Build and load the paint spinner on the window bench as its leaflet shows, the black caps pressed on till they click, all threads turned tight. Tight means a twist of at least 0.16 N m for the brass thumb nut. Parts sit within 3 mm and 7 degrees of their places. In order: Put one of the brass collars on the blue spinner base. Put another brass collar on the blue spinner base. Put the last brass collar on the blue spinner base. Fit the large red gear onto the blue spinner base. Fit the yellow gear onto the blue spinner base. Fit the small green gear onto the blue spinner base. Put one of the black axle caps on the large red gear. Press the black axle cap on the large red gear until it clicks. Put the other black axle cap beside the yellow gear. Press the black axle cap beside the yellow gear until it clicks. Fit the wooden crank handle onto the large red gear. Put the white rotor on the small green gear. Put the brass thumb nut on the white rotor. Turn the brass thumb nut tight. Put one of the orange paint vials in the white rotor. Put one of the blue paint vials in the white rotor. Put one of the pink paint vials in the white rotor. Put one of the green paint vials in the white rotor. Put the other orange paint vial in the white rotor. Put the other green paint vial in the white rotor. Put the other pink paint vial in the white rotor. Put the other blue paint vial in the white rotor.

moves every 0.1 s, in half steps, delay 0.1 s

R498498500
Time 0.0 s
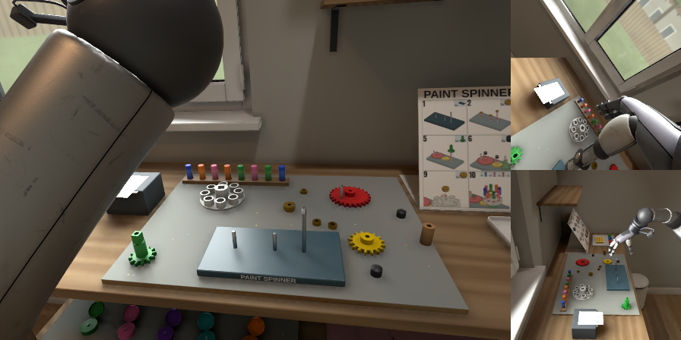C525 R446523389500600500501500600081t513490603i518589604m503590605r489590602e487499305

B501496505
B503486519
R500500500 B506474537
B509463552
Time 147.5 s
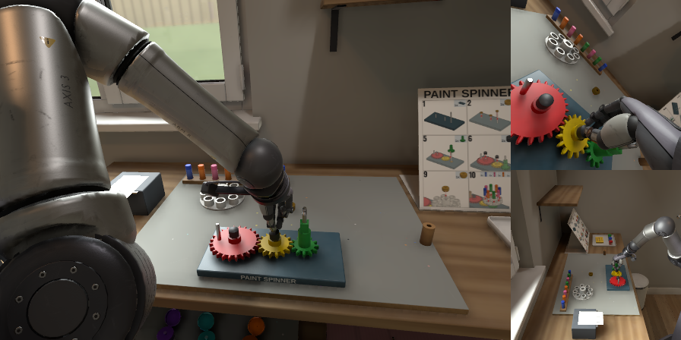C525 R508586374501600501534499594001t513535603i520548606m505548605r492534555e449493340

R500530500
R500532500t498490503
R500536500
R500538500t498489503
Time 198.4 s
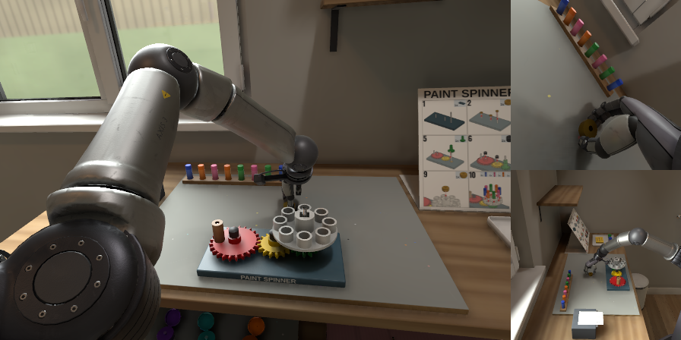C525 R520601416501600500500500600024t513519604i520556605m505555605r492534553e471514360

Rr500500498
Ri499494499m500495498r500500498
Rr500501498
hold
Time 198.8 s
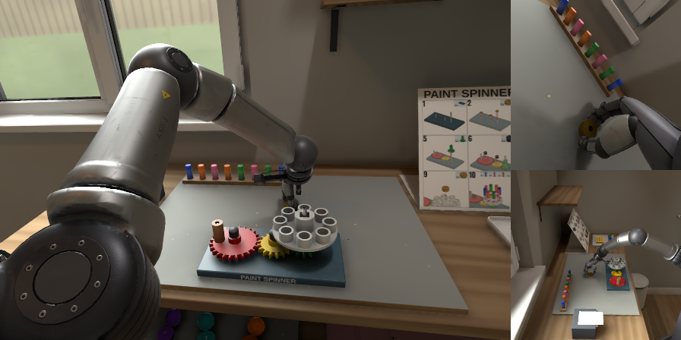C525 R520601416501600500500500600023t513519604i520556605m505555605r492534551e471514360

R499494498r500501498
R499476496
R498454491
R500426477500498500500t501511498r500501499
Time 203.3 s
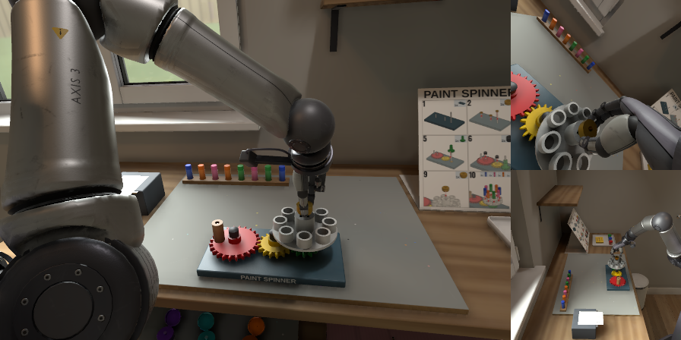C525 R522574371499600499536501593022t511520605i520555605m505554605r491536547e457490339

R499502498502590500500t502511497i500495499m500496499
R498500500500566498500t501504500i500498500m500499500
R498500500500538498500t500499500i500501500m500501500
Rt500498500i499502500m500502500
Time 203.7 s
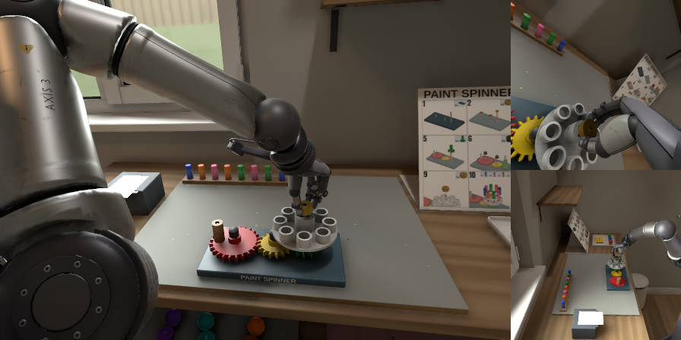C525 R522573371498600501572501569024t511519605i520555605m506554605r491536547e445495340

Rt500497500i499504500m500503500
R500500500500502500500t501496500i500505500m500504500
Rm500506500r500499504
R498498500t501499500i500503500r500498505
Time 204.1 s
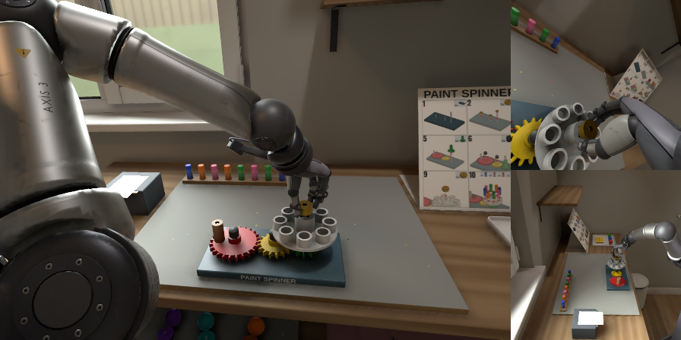C525 R523574371499600501575501566032t511515605i520560605m506558605r491536547e443496341

Rt501501500i500502500r500498506
Rr500499504
Rr500500503
Rr500500502
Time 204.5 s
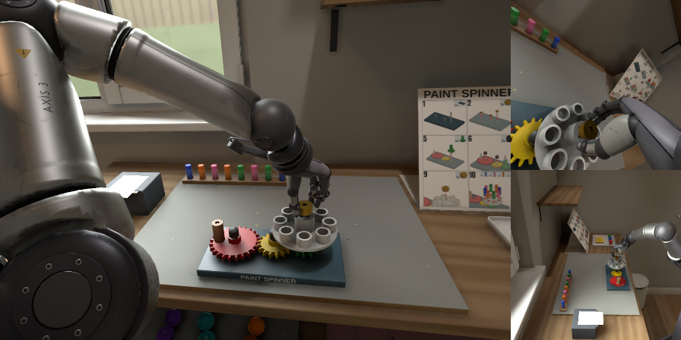C525 R523574371499600501575501566034t512515605i520562605m506562605r491534554e443496341

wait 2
R496498499500486498500
R494496499501468496500
R494496499501434496500
R496496499500402498500
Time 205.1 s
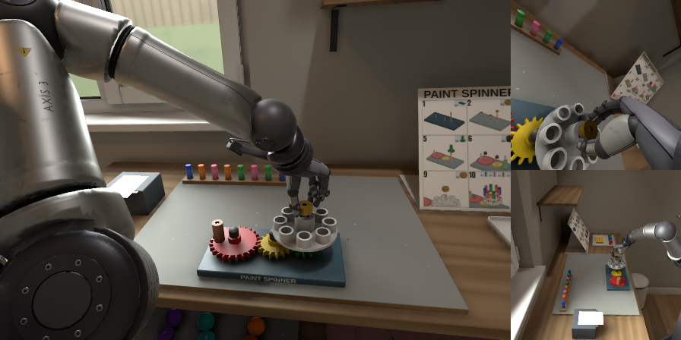C525 R522574371499600500573500568034t512515605i520562605m506562605r491534555e444495340

R498498500500378498500
R498498500500366498500
R498498500502362499500
R499498498502360500500
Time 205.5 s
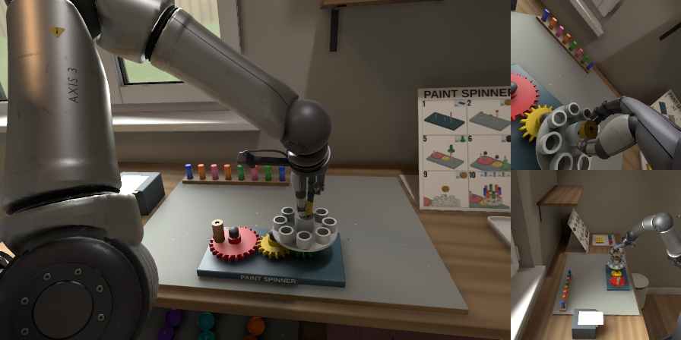C525 R522574371500600500521500598034t512515605i520562605m506562605r491534555e459489338

R499498498500360500500
R499498496500360500500
R499498498500362500500e586524509
R499498496500362500500
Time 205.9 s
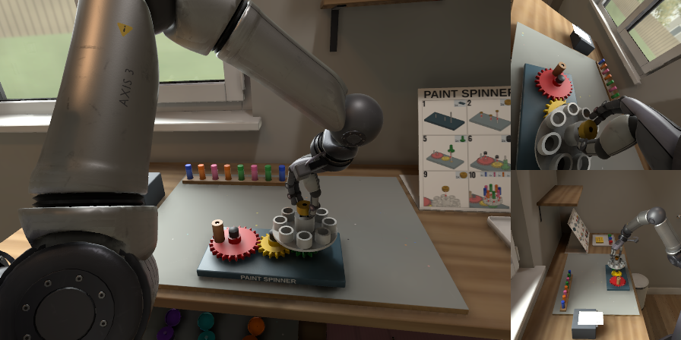C525 R522574372501600500447500585034t512515605i520562605m506562605r491534555e477489338

R499498496500362500500
R499498496500362500500
R499498498498362500500e531534526
R500498498498362500500
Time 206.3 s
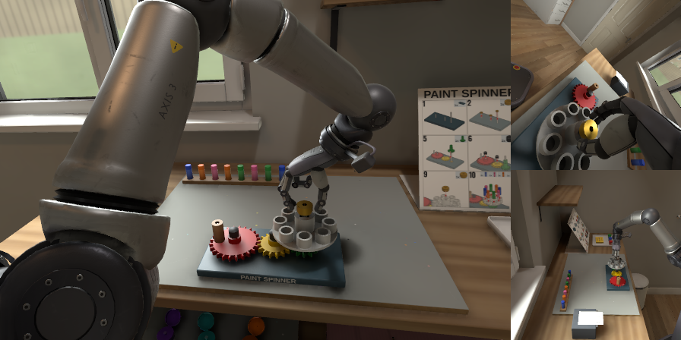C525 R522574371501600501406501534034t512515605i520562605m506562605r491534555e487494341

R500498498498362500500e482536545
R500498498500362500500e448540557
R498498500498362500500e415546567
R496498501498362501500e388552567
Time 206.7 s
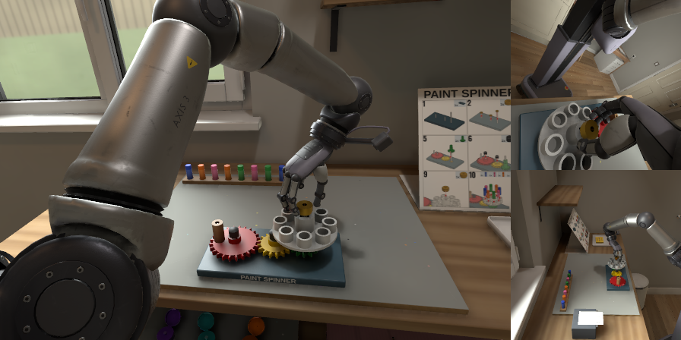C525 R522573371501600501412502452034t512515605i520562605m506562605r491534555e486499347

R498498501498362501500e369560560
R496500499498360501500e356564546
R499500498498360501500e350568530
R497498497498366501500t500505500i500496500m500496500e354570515
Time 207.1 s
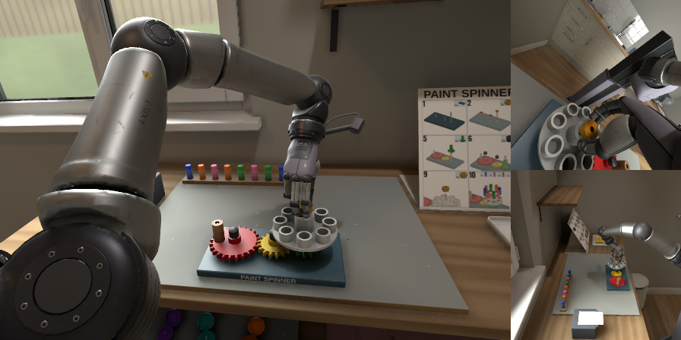C525 R522574371501600501469501405034t512515605i520562605m506562605r491534555e467507357

R497496497498392500500t500506500m500495500e383562506
R498496500498426500500t500506500i500496500e419548500
R499498498498458500500t500503500i500496500m500495500
R500498498t500500499i500496500m499500500
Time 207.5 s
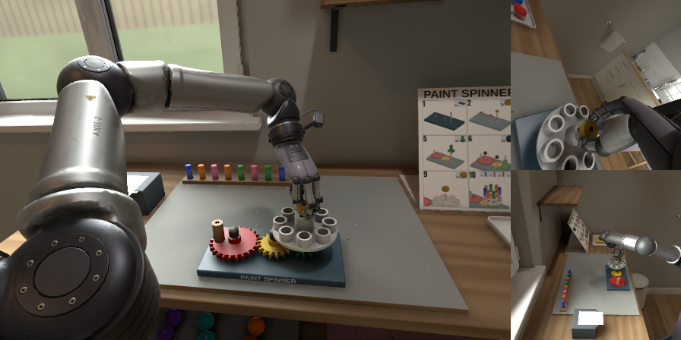C525 R522574371501600501530501405026t513520605i520559605m506558605r491534555e447517359

Ri500495500
R498498500500504500500t500506499i500499500m500498500
R498498500502544500500t500512498i500498499m500495499r500500498
R498498500502588500500
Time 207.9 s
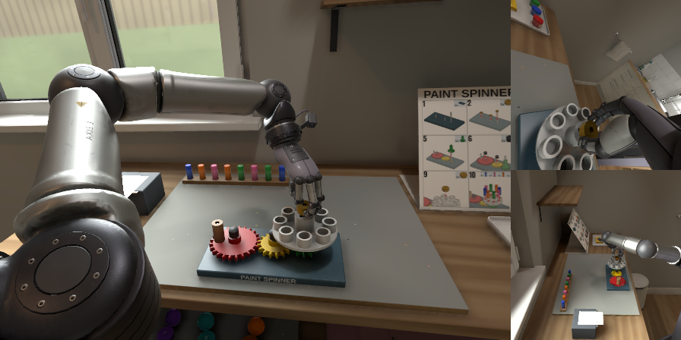C525 R522574371501600500538500408026t513519604i520556606m505558605r491534555e445519359

R499500498502622500500i499496499m500495498r500500497
R499498498500638500500t502511498i499495499m500495498e605508524
R499498498500644500500t503512497i499494499m500494498r500500498e609490511
R499498498500646502500t504514496i499494498m500493497r500500498e612460491
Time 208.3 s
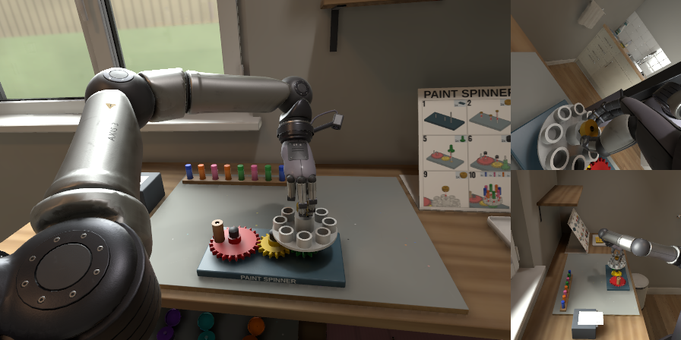C525 R522574371501600501485501401023t511522604i520557605m505557605r492534552e456521363

R499498498500646502500i499493498r500500498e611430468
R499498498501646502500r500500498e601416451
R497498497501648502500r500501498e583418442
R496498499501648502500r500501498e563424439
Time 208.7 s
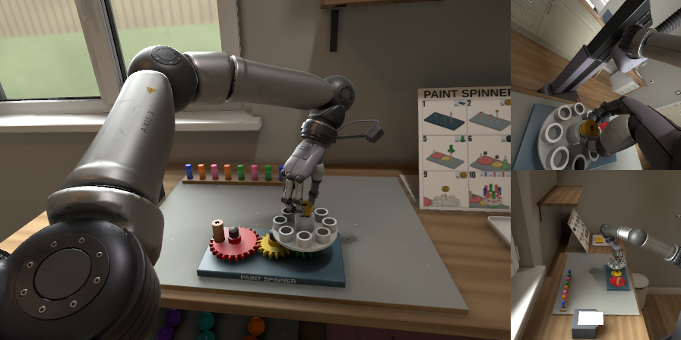C525 R522574371502600501419502441022t512522604i520557605m505557605r492534550e473513359

R496498499501648502500e534436447
R496498499501648502500
R496498499501648502500r500501499
R498498501501648502500
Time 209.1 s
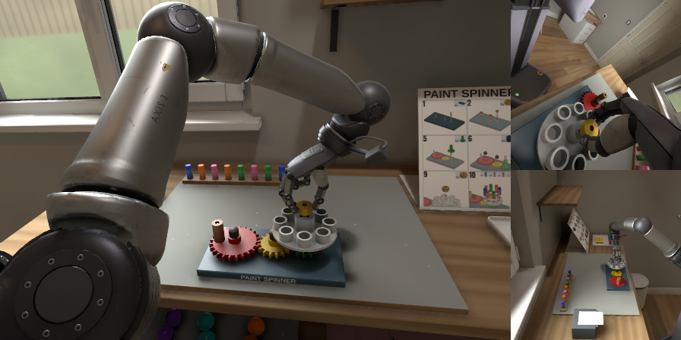C525 R522574371501600501402501517022t512522604i520557605m505557605r492535548e480502351

R498498501500646502500
R498498501500646500500
R498498500500646500500
R498498500502646500500
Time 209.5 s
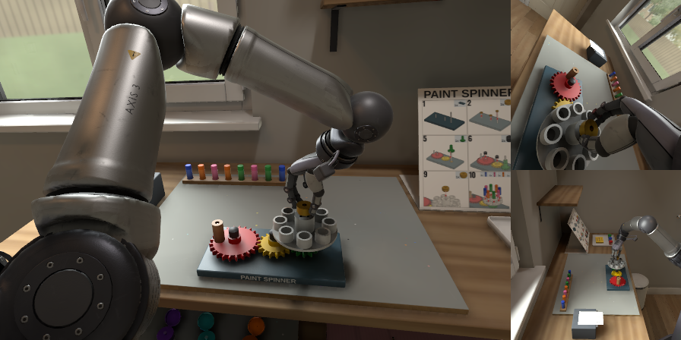C525 R522574371501600500436500577022t513522604i520556605m505556605r491536547e471498349

R500498500502646500500
R500498500502646500500
R500498500500646498500
R498498500500640498500t502511498i499495499m500496499
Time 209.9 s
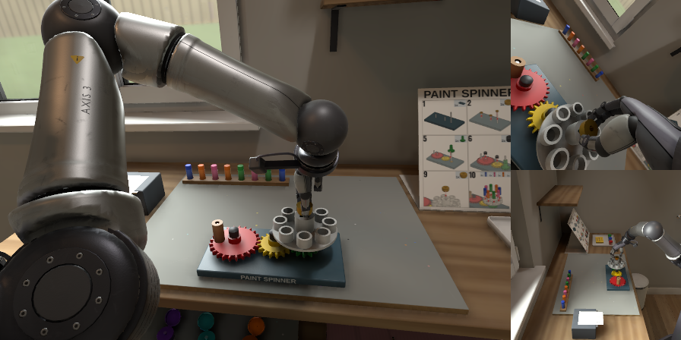C525 R522574371500600500520500598022t513521604i520556605m505556605r491536547e453500349

R498498500503602497500t501504500i500498500m500499500
R500498500503560497500t500499500i500501500m500501500
R500498500t500498500i500502500m500502500
Rt501497500i500504500m500503500
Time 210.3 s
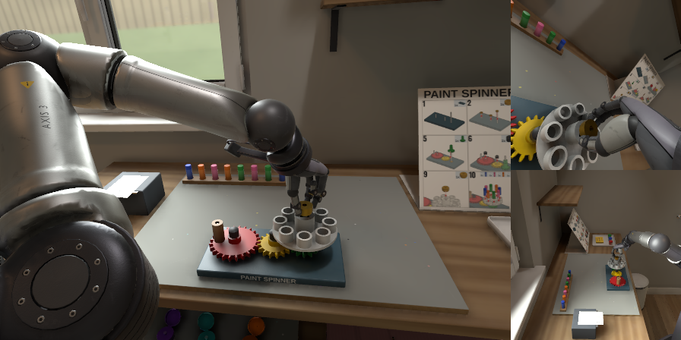C525 R522574371501600500573499568024t512520605i520557605m505557605r491536547e436508348

Rt501497500i500504500m500504500
hold
hold
Rm500501500r500499502
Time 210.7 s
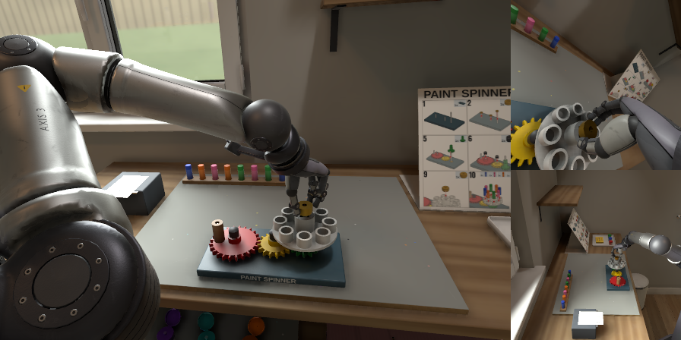C525 R522574371501600500576499565032t513517605i520561605m505561605r491536547e435509348

Rt500499500i500501500m500501500r500499504
Rr500499504
Rm500501500r500499505
Rr500499504
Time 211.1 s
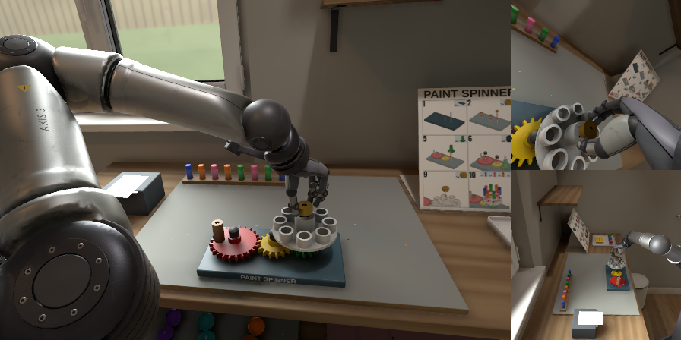C525 R522574371501600500576499565034t513516605i520562605m505562605r492535551e435509348

Rr500499503
Rr500500502
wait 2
R496500499500456502500
R496500499500414502500
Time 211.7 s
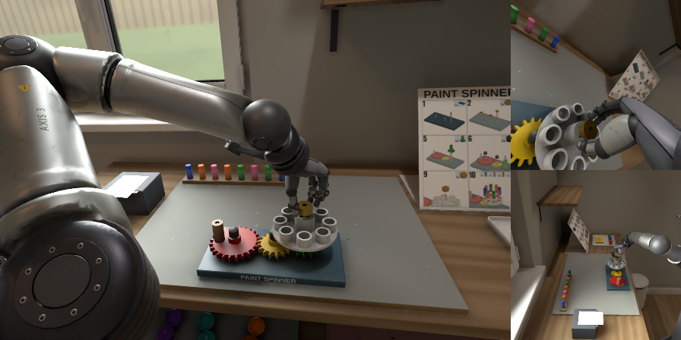C525 R522574371501600500576499565034t513516605i520562605m505562605r492534555e435509348

R498498500500378500500
R500498498502364499500
R500496500502358499500
R498498500502356500500
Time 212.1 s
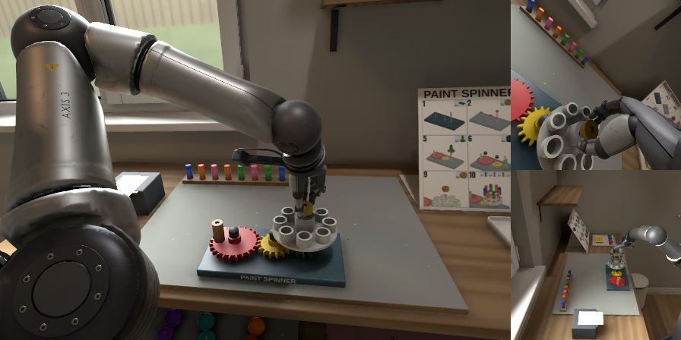C525 R522574371500600499532501595034t513516605i520562605m505562605r492534555e449501349

R499496498502356500500
R497498497502356500500
R499498496502358500500
R499498498500358500500
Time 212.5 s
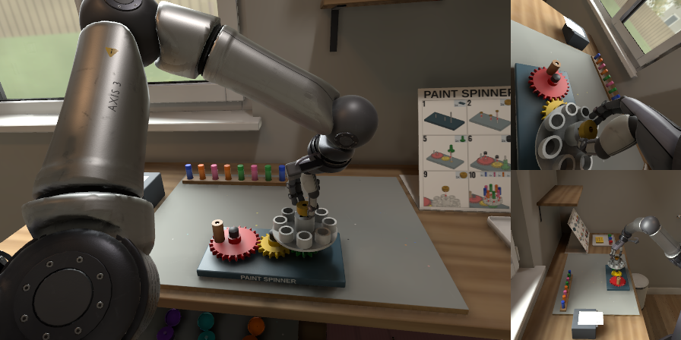C525 R522574372501600500456501590034t513516605i520562605m505562605r492534555e469497349

R499498498500358500500
R499498498500358500500
R499498498500358500500
R499498498500358500500
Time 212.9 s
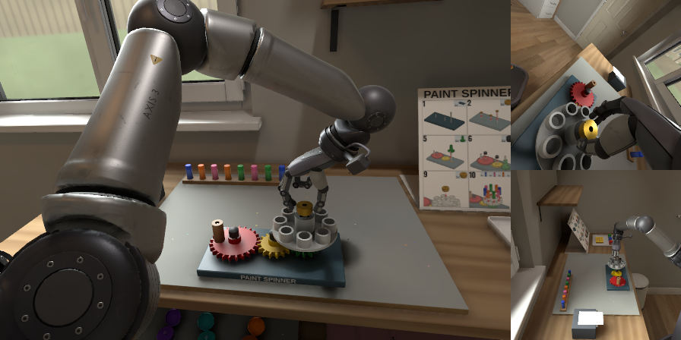C525 R522574371501600500405501532034t513516605i520562605m505562605r492534555e479501350

R500498498500358500500
R500498498498358500500
R500498498498358500500
R498496500498358500500e439514520
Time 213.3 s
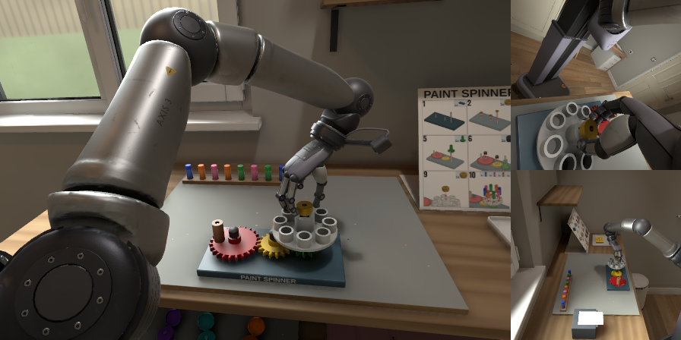C525 R522574371501600501410501456034t513516605i520562605m505562605r492534555e479505353

R498498500498358500500e404530527
R498498500498358501500e377548531
R498498500498358501500e357566528
R498498500498362501500t500505500i500496500m500496500e356570515
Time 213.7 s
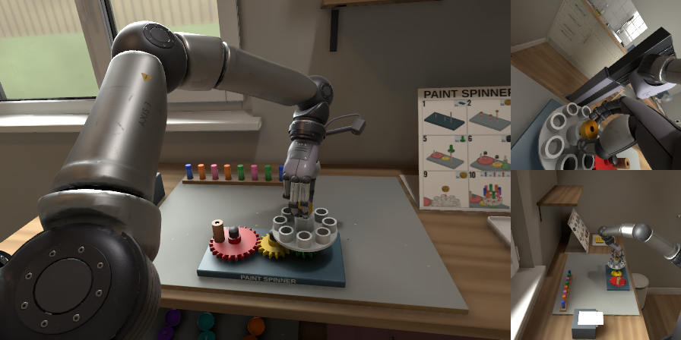C525 R522574371501600501466502406034t513516605i520562605m505562605r492534555e467508357

R499498498498390500500t500506500i500495500e383562506
R499496498498424500500m500496500e419548500
R499496498498458500500t500505500i500495500m500496500
R499498498t499500500i500495500m500496500
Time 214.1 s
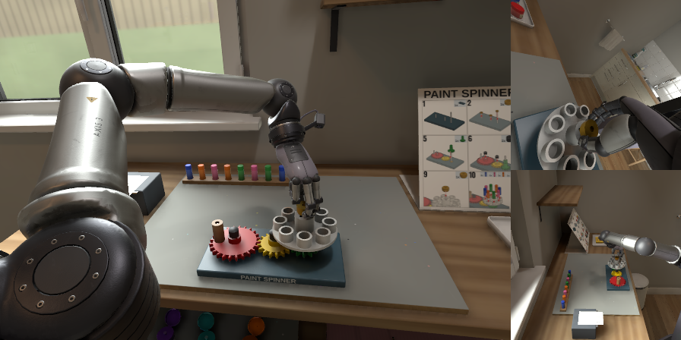C525 R522574371501600501529501404026t513520605i520558605m505559605r492534555e447518359

Ri500495500m500498500
R497498497500504500500t500505499i499499500
R498498500500544500500t500512497i499498499m500497499r500500499
R498498500502588500500t501517495i499495498m500495498r500500497
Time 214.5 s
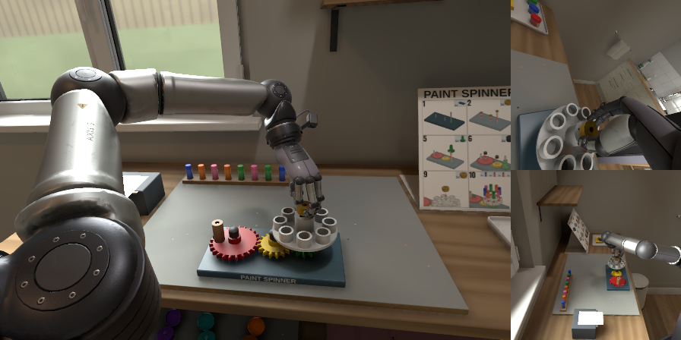C525 R522574371501600500536500407024t513519605i521555606m505557605r492534555e445520359

R499498498502622500500t500514496
R497498497500638500500m500494498e604508522
R497498497500642500500t501512497r500500498e607490510
R497498497500644500500r500500498e608454488
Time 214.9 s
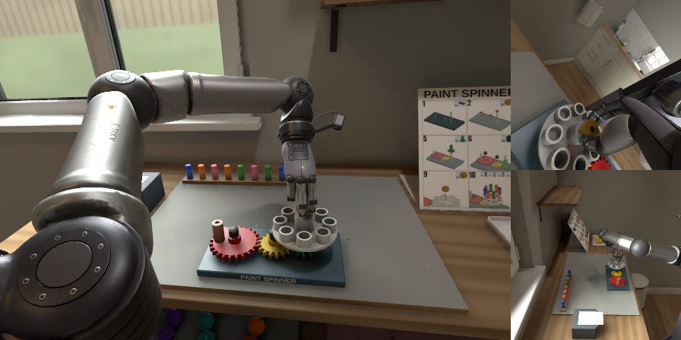C525 R522574371501600501483501401022t513522604i521556605m505557605r492534553e457522363

R497498497500644502500t502514496i498493498m499493497r500500498e607426467
R496498499501646502500r500500498e602408447
R496498499501646502500r500500498e585414441
R496498501500646502500r500501498e561424439
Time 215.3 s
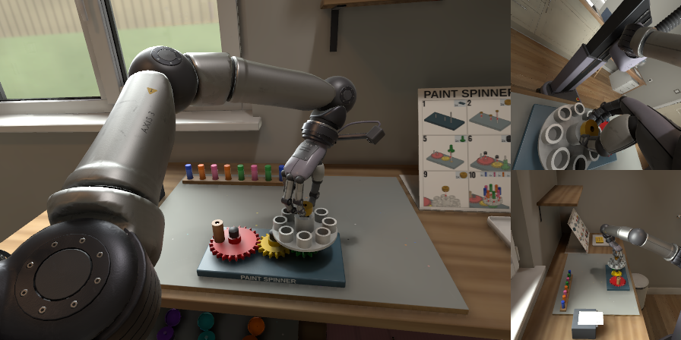C525 R522574371501600501418502442022t513522604i520556605m505557605r492534550e473513359

R496498501500646502500
R495498503500646502500
R498498501500646502500t500514496m500494498r500501498
R497498503500646502500e455470482
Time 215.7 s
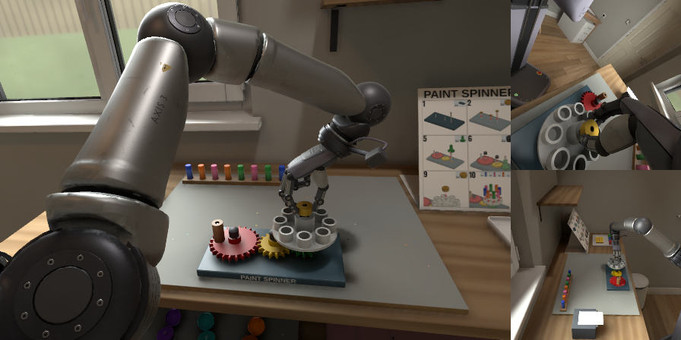C525 R522574371501600501402501518022t514522604i520556605m505557605r492535548e479502351

R500498502502646500500
R500498502502646500500
R500498502500646500500
R500498502500646500500
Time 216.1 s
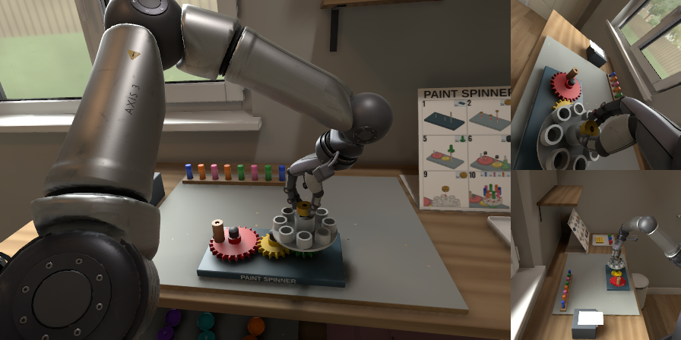C525 R522574371500600500444500583022t514522604i520555605m505556604r492536547e471498349

R500498502500646498500
R500498500500646498500
R502498500500648498500
R502498500500640498500t500511497i500496499m500496499
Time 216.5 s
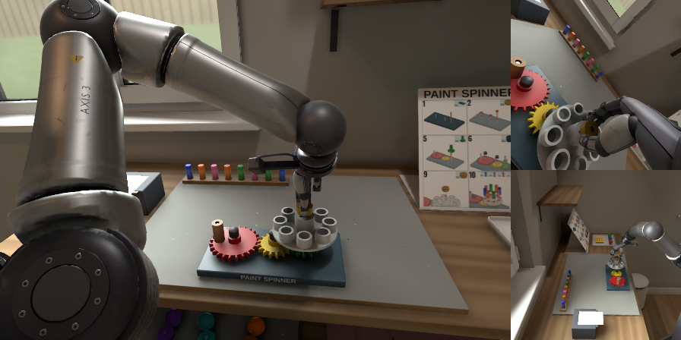C525 R522574371500600500520500598022t513522604i520555605m505556604r492536547e453500349

R502498499503602497500t500504500i500498500m500499500
R500498498503558497500t500499500i500501500m500501500
R500498498t501498500i499502500m500502500
Rt501497500i499504500m500503500
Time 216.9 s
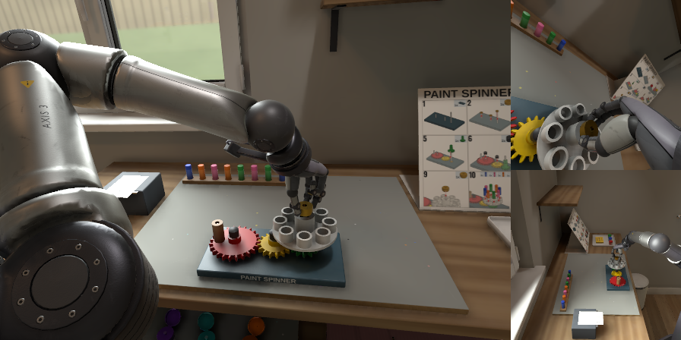C525 R522574371501600500573499568024t513520605i520556605m505557605r492536547e436508348

Rt500497500i500504500m500504500
Rt500497500i500504500m500502500
R498498500500500500500m500502500r500499502
Ri500502500r500499504
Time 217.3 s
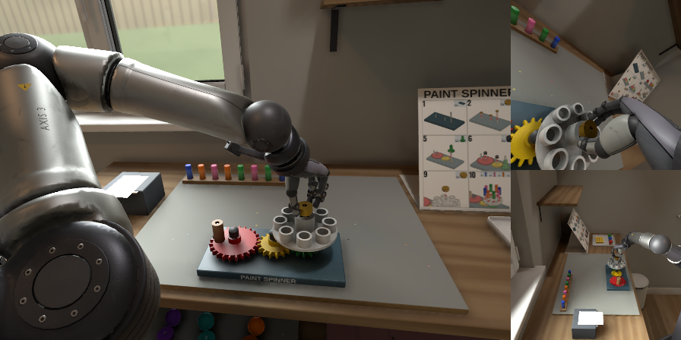C525 R522574371501600501575499566031t513517605i520560605m505561605r492536547e435508348

Rr500498506
Rm500501500r500499505
Rt499500500r500499505
Rr500500503
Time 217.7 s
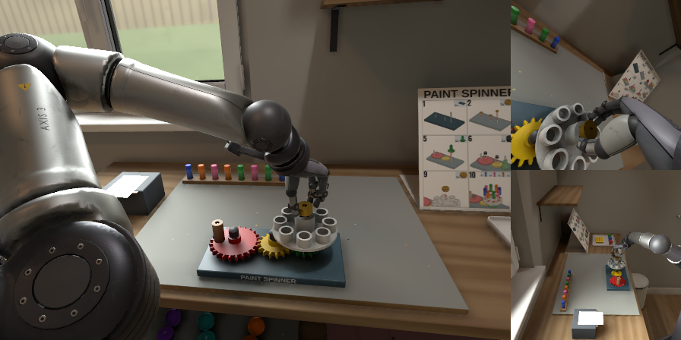C525 R522574371501600501576499566034t513516605i520562605m505562605r492534552e435508348

hold
hold
R498500500500458500500
R498500500498414500500
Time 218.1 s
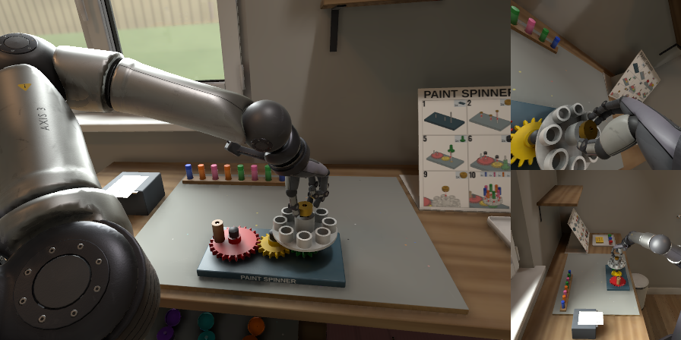C525 R522574371501600501575499566034t512516605i520562605m505562605r492534555e435508348

R498498500500378500500e611446509
R500498498500364500500
R499496498502360500500
R499498498502358500500
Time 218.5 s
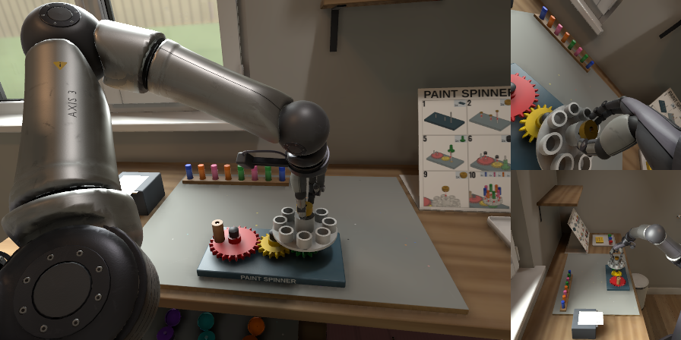C525 R522574372500600499523501597034t512516605i520562605m505562605r492534555e449501349

R497496497502356500500
R499498498502356500500
R499498498502358500500
R499498498502358500500
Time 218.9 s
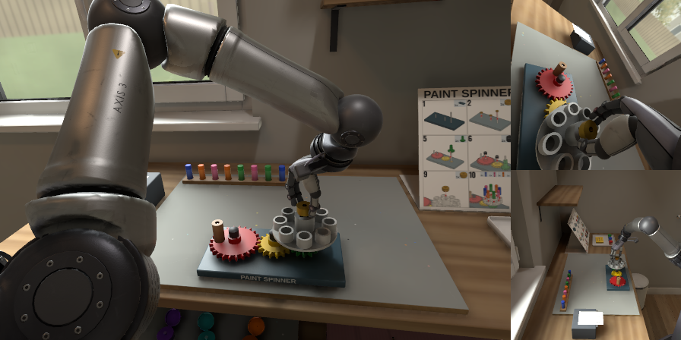C525 R522574372501600500447501585034t512516605i520562605m505562605r492534555e468498349

R499498498500358500500
R499498498500358500500
R499498498500358500500
R499498498500360500500
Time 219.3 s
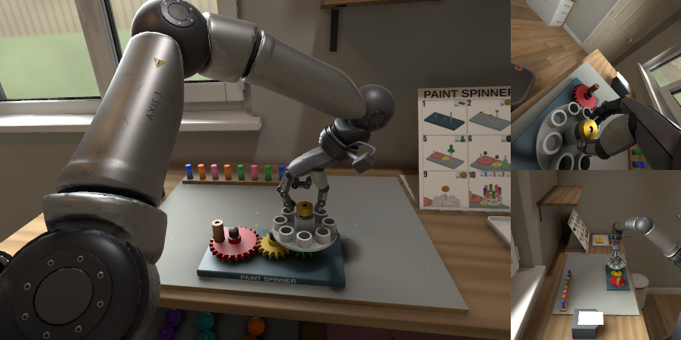C525 R522574371501600500403501523034t512516605i520562605m505562605r492534555e479501351

R499498498500360500500
R499498498498358500500
R500498498498358500500e470506511
R500496500498358500500e447506513
